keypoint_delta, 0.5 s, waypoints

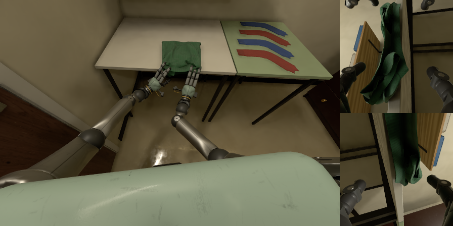R 149 530 587, 33 -23 92, -2 -97 -24, 96, tips 0 -58 145, 23 102 130, 0 56 147, -23 100 132. L -7 528 601, 78 -16 60, 1 97 24, 96, tips 0 58 145, 23 -103 129, 0 -56 147, -23 -102 129. Base. Head -6 59. Camera 1259, 0 86 52, 100 0 0

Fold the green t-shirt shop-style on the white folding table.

R500499508500506500500497499t500501500i500501499m500500500r500504496 L501500505499505502500496500t500500500i500500501m500500500r500500500 B500500500
